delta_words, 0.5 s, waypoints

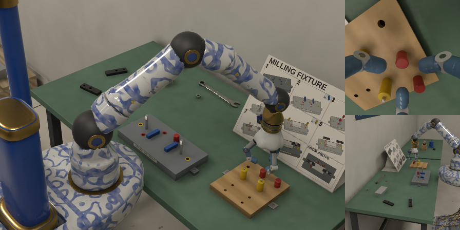R 334 1126 1266, 0 100 1, 95 0 -31, 43, tips 0 -30 133, 26 15 133, -25 14 132. Base. Camera 1196, 2 60 80, 100 -4 0

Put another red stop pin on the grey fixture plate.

R down 34 near 2 tipaway 0 close 28t500511500i486492500m513493500 B500499500
